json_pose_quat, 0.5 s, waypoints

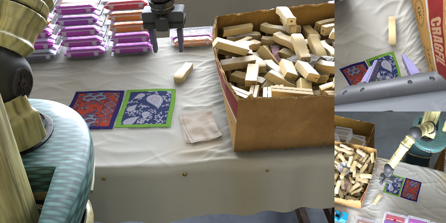R 598 -259 876, 14 -5 -99, -16 -99 2, 63. Camera -542 -296 1388, 84 4 -54, 0 -100 -7
{"arm": {"position": [0.598, -0.259, 0.876], "rotation": [0.018, 0.994, -0.082, 0.072], "gripper": 0.063}}

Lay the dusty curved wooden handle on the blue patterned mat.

{"arm": {"position": [0.628, -0.275, 0.830], "rotation": [0.037, 0.984, -0.169, 0.046]}}
